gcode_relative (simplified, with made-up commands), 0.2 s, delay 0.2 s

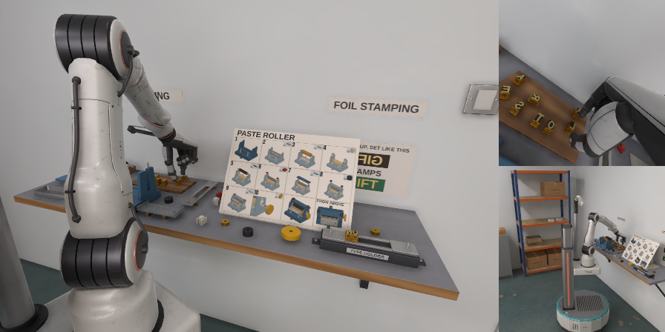R 532 383 63, 5 2 -100, 94 33 6, 22, tips 22 36 177, 21 97 178, 9 61 105, -14 57 94, -30 55 84. Base. Camera -119 -447 452, 76 56 -33, 60 -80 2

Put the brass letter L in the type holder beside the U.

G91 G1 X0.1 Y-1.5 Z-0.5 A0.0 B0.0 C0.0 S21.4
